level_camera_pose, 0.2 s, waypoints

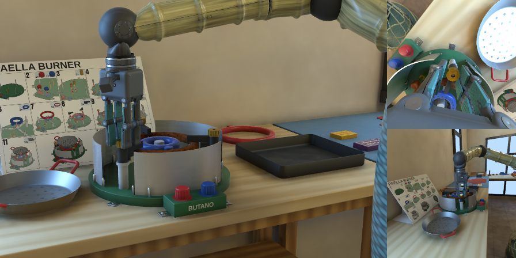R -152 289 1117, 0 100 0, -82 0 57, 32. Base. Camera 406, 0 24 97, 100 0 0
R462572529500600500418500557032 B500500500

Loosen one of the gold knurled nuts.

R459572525500600500417500556031
